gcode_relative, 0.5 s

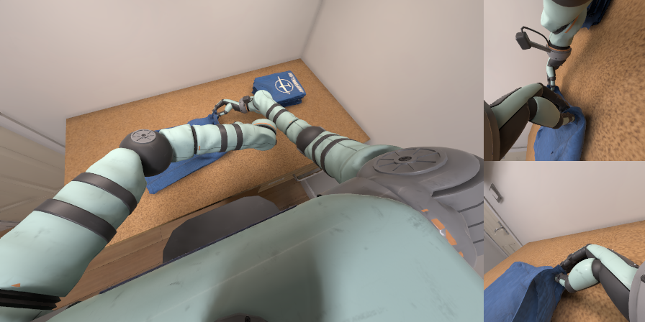R 566 -116 843, -24 91 -34, 97 22 -9, 0, tips 14 35 103, 19 47 105, 7 46 105. L 419 -144 852, 10 35 -93, -100 4 -9, 0, tips 14 -34 104, 17 -47 106, 3 -47 106. Base. Camera 93 -27 1395, 38 -18 -91, -38 -92 3

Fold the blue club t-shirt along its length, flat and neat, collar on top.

T1 G91 G1 X0.5 Y-6.8 Z-3.2 A-1.5 B-0.3 C0.0 S4.6
T1 M100 (thumb) -4.9 -36.3 20.8
T1 M100 (index) 1.5 25.7 13.4
T1 M100 (middle) -0.9 14.9 7.0
T2 G91 G1 X0.0 Y-6.3 Z-4.6 A-1.1 B0.0 C-0.4 S5.9
T2 M100 (thumb) -1.9 23.3 8.4
T2 M100 (index) 1.1 -16.7 5.4
T2 M100 (middle) -0.3 -8.5 3.5
